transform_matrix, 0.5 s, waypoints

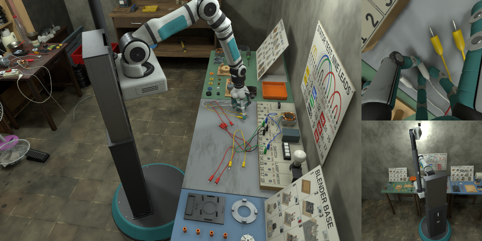R 608 13 16, 11 -8 -99, -82 55 -14, 24, tips 0 -18 146, 106 -35 134, 12 17 146, -12 17 145, -106 -35 134. Base. Camera -13 -1097 1017, 17 74 -66, 96 -28 -7
matrix: -0.559 -0.822 0.111 0.608 -0.829 0.553 -0.083 0.013 0.007 -0.138 -0.990 0.016; gripper: 0.024; thumb: 0.000 -0.018 0.146; index: 0.106 -0.035 0.134; middle: 0.012 0.017 0.146; ring: -0.012 0.017 0.145; little: -0.106 -0.035 0.134
base: 0.000 0.000 0.000

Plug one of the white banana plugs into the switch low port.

matrix: -0.563 -0.800 0.207 0.608 -0.826 0.544 -0.144 0.013 0.003 -0.252 -0.968 0.016; gripper: 0.022; thumb: 0.000 -0.017 0.145; index: 0.101 -0.033 0.138; middle: 0.012 0.016 0.145; ring: -0.012 0.017 0.146; little: -0.101 -0.033 0.138
base: 0.000 0.000 0.001
